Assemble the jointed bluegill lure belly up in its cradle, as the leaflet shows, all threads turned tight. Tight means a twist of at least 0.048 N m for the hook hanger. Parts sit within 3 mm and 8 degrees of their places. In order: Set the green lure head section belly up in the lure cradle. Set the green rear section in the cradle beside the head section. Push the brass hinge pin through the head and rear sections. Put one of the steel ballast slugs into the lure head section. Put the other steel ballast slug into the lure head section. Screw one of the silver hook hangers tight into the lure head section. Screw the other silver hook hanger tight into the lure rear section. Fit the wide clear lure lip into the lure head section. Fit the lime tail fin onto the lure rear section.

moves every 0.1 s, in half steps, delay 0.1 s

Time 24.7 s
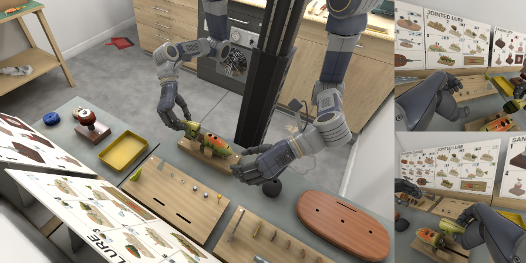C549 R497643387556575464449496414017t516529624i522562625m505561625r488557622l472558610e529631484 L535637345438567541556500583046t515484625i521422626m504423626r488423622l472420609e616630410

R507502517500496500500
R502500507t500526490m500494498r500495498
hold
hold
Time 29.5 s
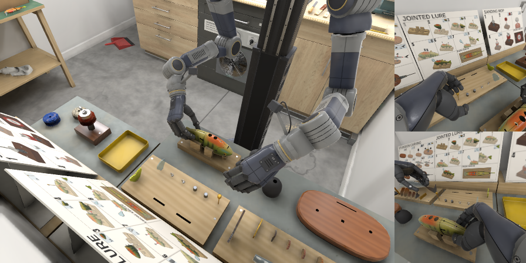C549 R503657389560572464448501414024t516525624i520565625m504563624r488560621l472562610e538629486 L530642339462587532571505571037t515479624i521427625m504426625r488426622l472424609e619625394

R491456508500500500500t499496500m500513501r500510500l500511500 L469520480464528468500
R470446510498500499500m500505500r499507500 L470520480465526470500
R446448511496500499500t499501500m499500500 L476516484468522473500e483470453
R419466511497502497500i501500500m500497500 L482512490476516482500
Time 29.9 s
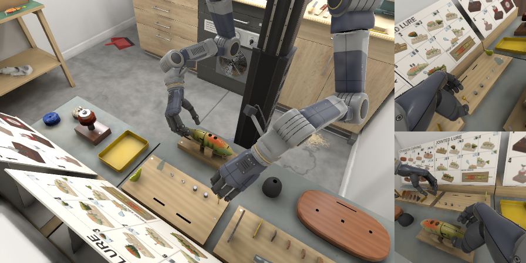C549 R500650389560571464448501415040t515519624i520573625m504576625r488571621l472575610e535629485 L524647334489599512585503553038t515479624i521427625m504426625r488426622l472424609e616619380

R398490506495504494500m500498500r500501500 L487506494485510489500
R398502504495504494500 L494502498494506494500
R411502504497502497500
R436502503497502497500 L501500503
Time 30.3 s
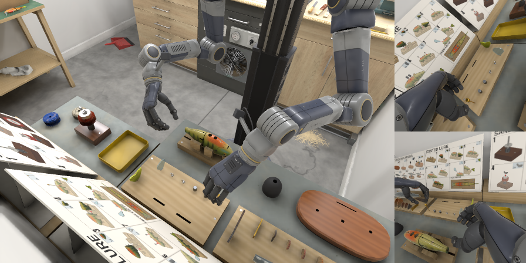C549 R480646391562568461446500416038t515520624i521573625m504573625r487574621l472576610e520631481 L522649331500600500590500544038t515479624i521427625m504426625r488426622l472424609e613615375

R461500505
R482500503
hold
hold
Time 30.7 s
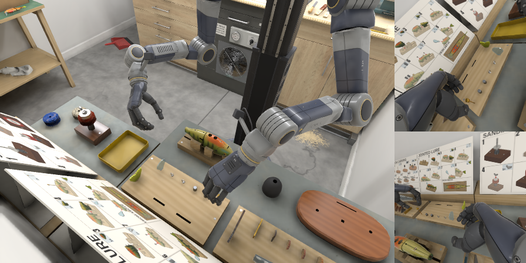C549 R470646391562567459445500416038t515520624i521573625m504573625r487574621l472576610e511631480 L522649331500600500590500544038t515479624i521427625m504426625r488426622l472424609e613615375

hold
hold
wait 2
L501526498t500496500i500504500m500505500r500506500l500504500
L499550496
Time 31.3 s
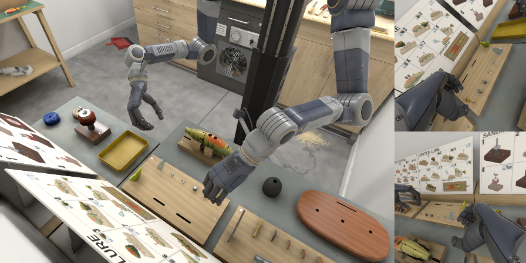C549 R470646391562567459445500416038t515520624i521573625m504573625r487574621l472576610e512631480 L521649331500600500590500544038t515479624i521427625m504426625r488426622l472424609e613615375

L501548498t500496500i500504500m500505500r500506500l500505500
L503530499497498501500t500497500i500504500m500505500r500506500l500505500
L502514501t500497500i500504500m500505500r500506500l500505500
Lt500497500i500504500m500505500r500506500l501506500
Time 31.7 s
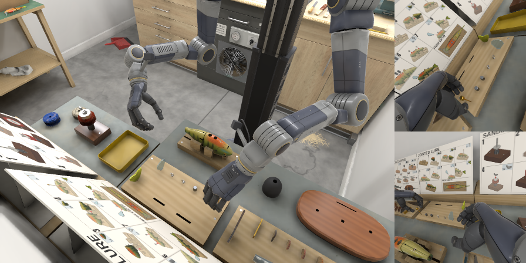C549 R470646391562567459445500416038t515520624i521573625m504573625r487574621l472576610e512631480 L521658330500600500589500545027t515475624i521432625m504433625r488434622l472430609e613617378

Lt500496500i500504500m500505500r500506500l501506500
Lt500496500i500504500m500505500r500506500l500506500
Lt500496500i500504500m500505500r500506500l500505500
Lt500496500i500504500m500505500r500506499l500506500
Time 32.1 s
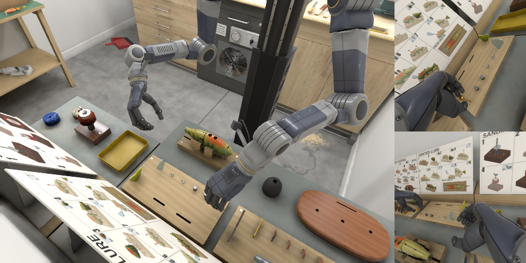C549 R470646391562567459445500416038t515520624i521573625m504573625r487574621l472576610e512631480 L521659330500600499589500545017t515470624i521437625m504439625r488441622l472437609e613618378

Lt500496500i500504500m500505500r500506499l500506500
Lt500496500i500504500m500505500r500505500l500506500
Lt500496500i500504500m500505500l500505500
Lt500496500i500505500m500505500
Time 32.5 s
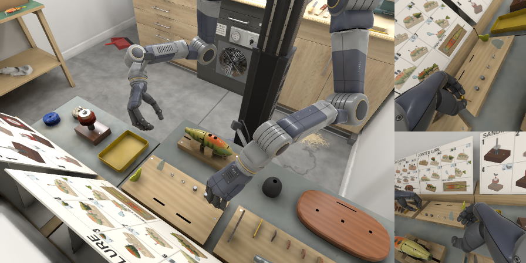C549 R470646391562567459445500416038t515520624i521573625m504573625r487574621l472576610e512631480 L521658330500600499589501545008t515466624i521442625m504445626r488448622l472444610e613618378

Lt500501500i500505500m500500499
L501500503t500501500i500505500
Lt500495499i500501499m500502499r500503500l500503500
Lt500489498i500501499m500504500
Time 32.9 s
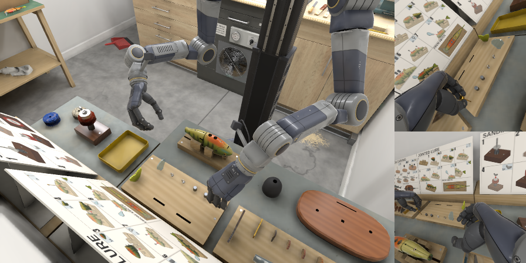C549 R470646391562567459445500416038t515520624i521573625m504573625r487574621l472576610e512631480 L521659330500600499589501545006t515467625i521446626m504446625r488449622l472447610e613618378

L501486503t500491498i500499499
L501464503i499502499m500504499
L501446504m501505498
L499438510i499504499m501505497e499482475
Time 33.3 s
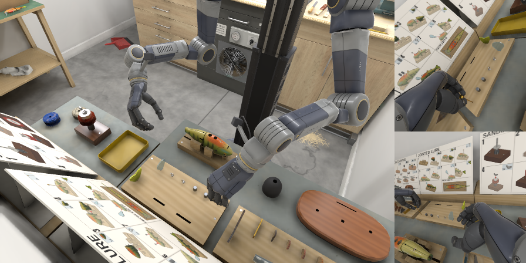C549 R470646391562567459445500416038t515520624i521573625m504573625r487574621l472576610e512631480 L521654330500600499589501545003t516464625i521444625m503446627r488452622l472449610e613617378

L492440531
L487446557i500503499
L480454584t500493498
L478456598t500492497i500503499
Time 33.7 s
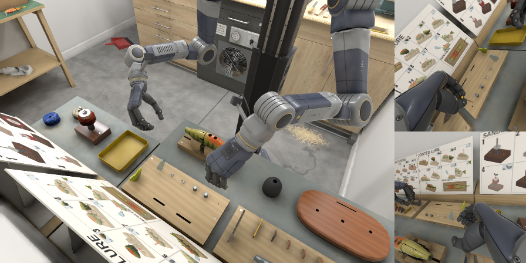C549 R470646391562567459445500416038t515520624i521573625m504573625r487574621l472576610e512631480 L519641339499600499589501545003t516464625i521445625m504447626r488452622l472450610e613615375

L476458604t500491497m500505498
L476458604
L476460604t499492498i500504499e465494491
L476462604
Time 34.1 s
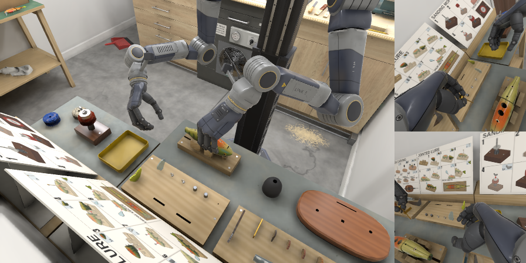C549 R470646391562567459445500416038t515520624i521573625m504573625r487574621l472576610e511631480 L514632361499600499589501545003t516464624i521445625m503447626r488452622l472450610e608617377

L482470599
L491484591
L498500566
L501516532m501506497
